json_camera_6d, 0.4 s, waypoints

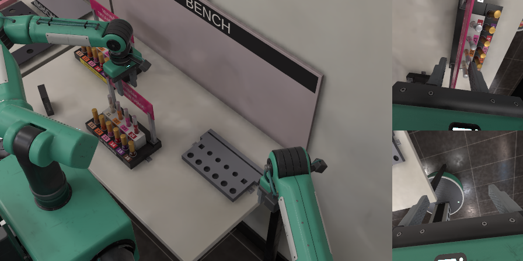R 198 201 1305, 3 62 78, 63 60 -50, 110. L -210 -133 1680, 2 62 78, -73 55 -41, 40. Camera 1434, -3 -62 -78
{"right": {"position": [0.198, 0.201, 1.305], "rotation": [0.777, -0.504, 0.376, 0.629, 0.598, -0.497], "gripper": 0.110}, "left": {"position": [-0.210, -0.133, 1.680], "rotation": [0.686, 0.560, -0.465, -0.727, 0.548, -0.413], "gripper": 0.040}}

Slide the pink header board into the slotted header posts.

{"right": {"position": [0.198, 0.201, 1.305], "rotation": [0.777, -0.505, 0.376, 0.629, 0.598, -0.497], "gripper": 0.110}, "left": {"position": [-0.255, -0.174, 1.663], "rotation": [0.691, 0.554, -0.464, -0.723, 0.551, -0.418], "gripper": 0.040}}
